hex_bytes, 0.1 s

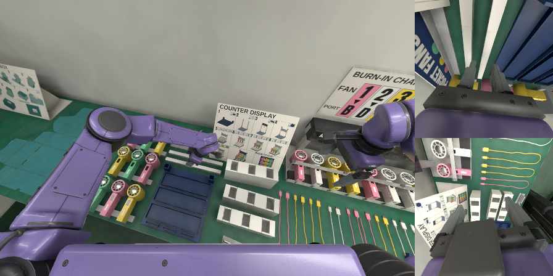R 379 439 208, 0 100 1, 1 1 -100, 94. L -83 696 365, -41 91 11, -27 0 -96, 36. Base. Head 0 54. Camera 762, 0 81 58, 100 0 0

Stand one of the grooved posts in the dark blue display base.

80080080080080080000081E8008478008008009E0800800800800800
